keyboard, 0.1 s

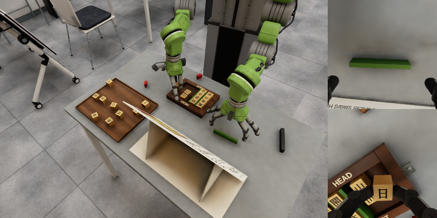R -1 699 718, -2 100 1, -29 -1 96, 126, tips 18 -99 131, 18 104 128, -18 19 147, -18 -19 147. L 211 718 486, 0 100 0, 83 0 -56, 126, tips 18 99 131, 18 -103 128, -18 -67 147, -18 67 147. Base. Camera 782, -5 77 64, 100 6 0

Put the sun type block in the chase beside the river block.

R> d16 f2 q8
